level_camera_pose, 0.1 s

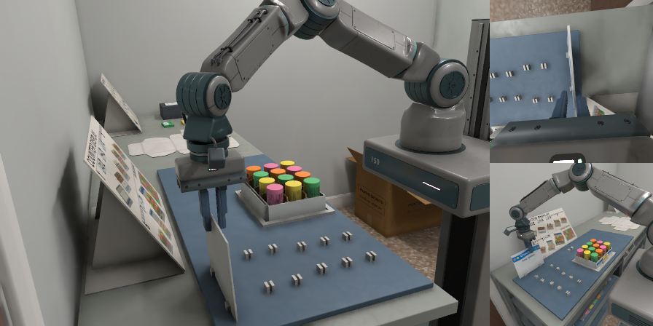R -69 323 635, 0 100 -1, -95 0 -31, 15. Camera 467, -2 32 95, 100 5 0
R483581409500600499405500469015

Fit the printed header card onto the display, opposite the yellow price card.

R483581409500600499405500469000
